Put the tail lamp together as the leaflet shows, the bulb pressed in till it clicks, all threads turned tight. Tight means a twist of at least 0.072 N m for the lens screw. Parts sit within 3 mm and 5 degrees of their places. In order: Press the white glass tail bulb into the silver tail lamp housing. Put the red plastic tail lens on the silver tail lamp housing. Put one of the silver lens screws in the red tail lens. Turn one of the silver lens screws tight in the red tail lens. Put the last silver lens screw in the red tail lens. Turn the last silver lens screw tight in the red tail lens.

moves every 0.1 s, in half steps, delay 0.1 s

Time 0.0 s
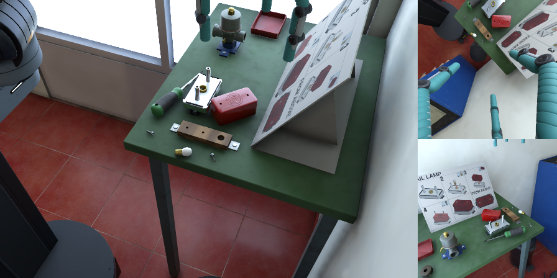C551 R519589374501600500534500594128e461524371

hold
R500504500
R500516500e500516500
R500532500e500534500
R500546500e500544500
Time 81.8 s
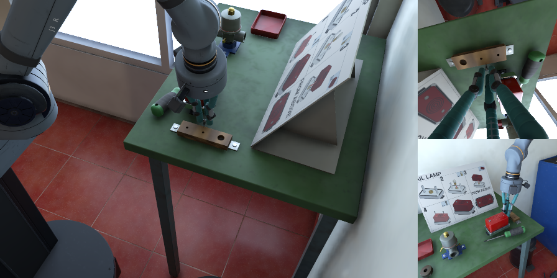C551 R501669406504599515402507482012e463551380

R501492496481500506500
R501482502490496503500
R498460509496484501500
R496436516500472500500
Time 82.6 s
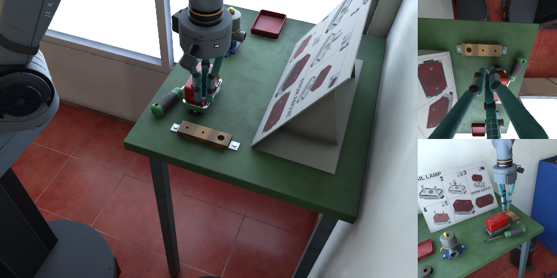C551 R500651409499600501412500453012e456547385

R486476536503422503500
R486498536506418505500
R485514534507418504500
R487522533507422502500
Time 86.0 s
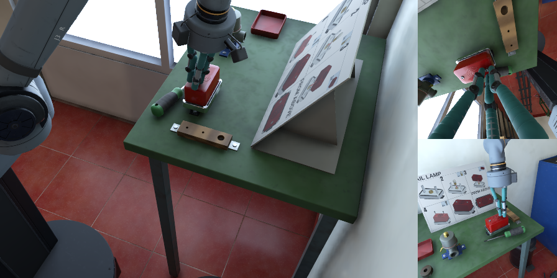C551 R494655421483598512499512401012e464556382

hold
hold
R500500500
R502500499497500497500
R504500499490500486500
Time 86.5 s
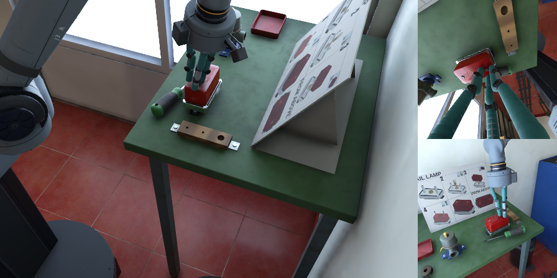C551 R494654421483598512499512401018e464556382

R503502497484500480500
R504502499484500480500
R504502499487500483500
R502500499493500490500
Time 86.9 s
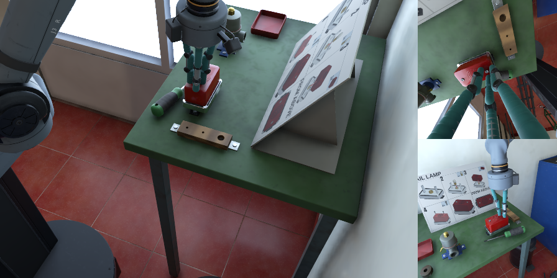C551 R495655421497600502500502400018e458553386

hold
hold
hold
hold
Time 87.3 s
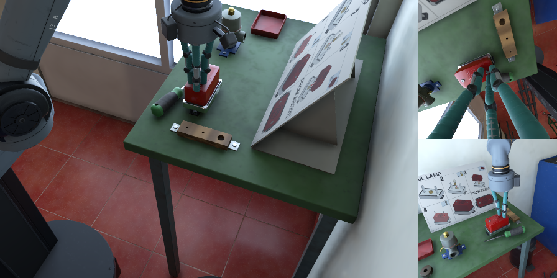C551 R495655421500600500500500400018e458553386

R500500500500500500482
R500500500500502500500
R500500500500514500500
R500500500500552500500
R500500500498592501500
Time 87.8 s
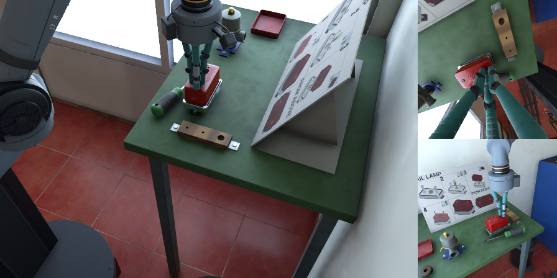C551 R495655421500600500491500400009e458553386

R500500500498612501500
R500500500500614500500
R500500500500614500500
R500500500498614501500
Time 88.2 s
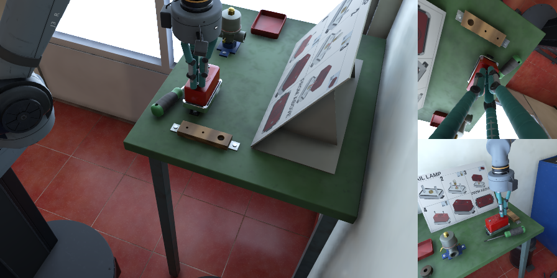C551 R495655421500600500421500438008e457552387

R500500500498616501500
R500500500499614498500
R500500500499614498500
R500500500500614500500
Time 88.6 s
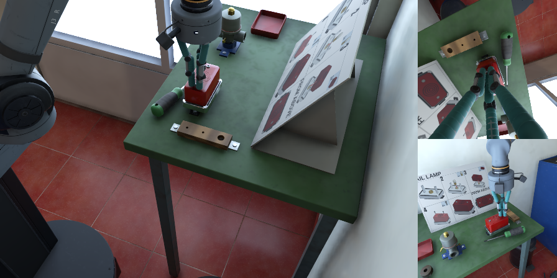C551 R495655421500600500400500508008e457551388

R500500500500616500500
R500500500498614501500
R500500500498614501500
R500498500500614500500
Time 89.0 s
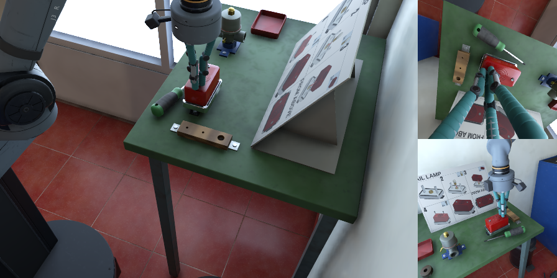C551 R495655421500600500441500581008e457551389

R500498500499616498500
R500498500498616499500
R500498500498614501500
R500498500500614500500
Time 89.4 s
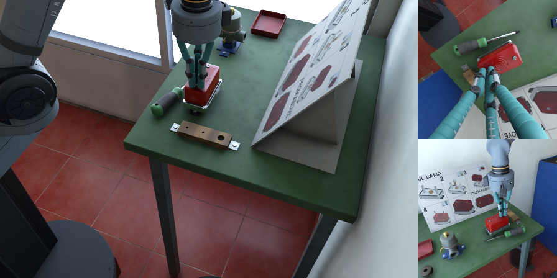C551 R495655421500600500523500597008e457550391

R500498500499614498500
R500498500498616499500
R500498500498616501500
R500498500500614500500
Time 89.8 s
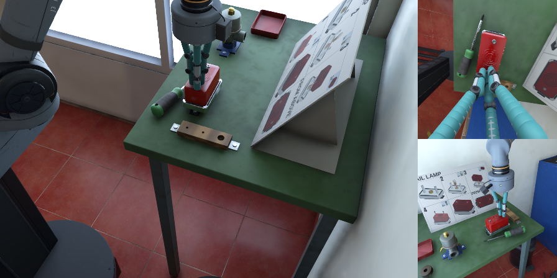C551 R495655421500600500589500546008e456549392

R500498500499614498500
R500498500498614499500
R500498500498614501500
R500498500498608501500
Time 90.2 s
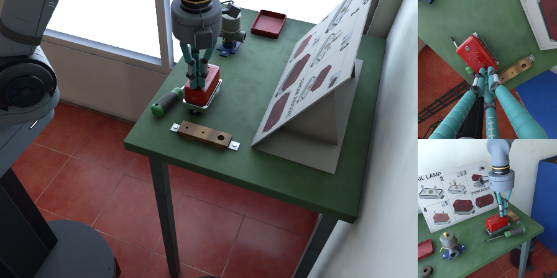C551 R495655421500600500593500464008e455549394

R500498500498568501500
R500498500500524500510
R500498500500500500500
R500500500500484500500
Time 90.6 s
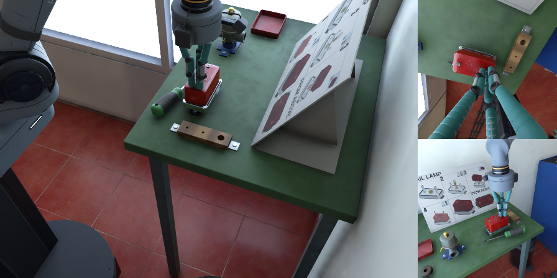C551 R495655421500600500563500422010e454548395

R498502501500446500500
R500500500500404500500
R499500498500384500500
R500500500501382502500
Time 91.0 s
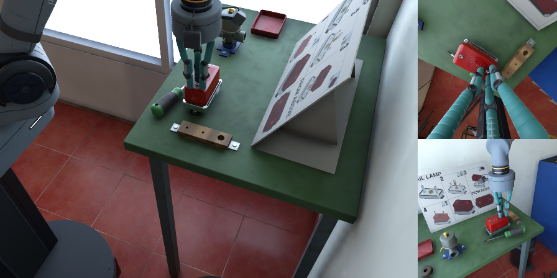C551 R495655421500600500588500452018e455548395

R500500500502380501500
R500500500502382501500
R499500498502380499500
R500500500502382499500
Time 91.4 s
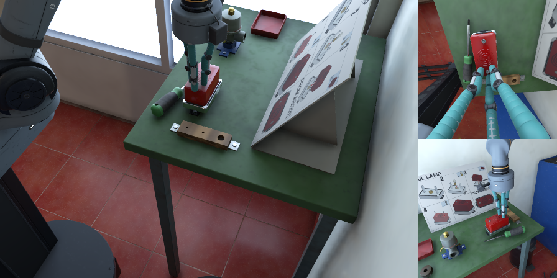C551 R495655421500600500588500548018e456549392

R500500500501382502500
R502500499501382502500
R502500499502380501500
R500500500502380499500
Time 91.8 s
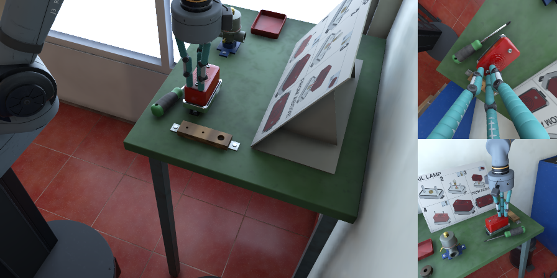C551 R495655421500600499529501596018e456550391

R500500500502382499500
R500500500500382500500
R500500500501382502500
R500500500501382502500
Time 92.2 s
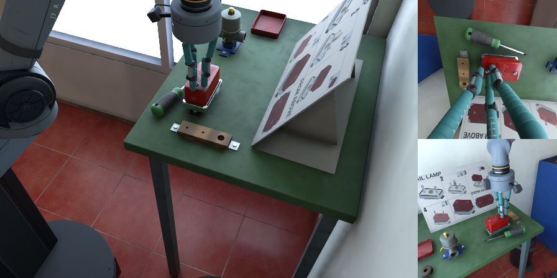C551 R495655421500600500435501576018e457551389

R500500500501380502500
R500500500502382499500
R500500500502382499500
R500500500501382502500
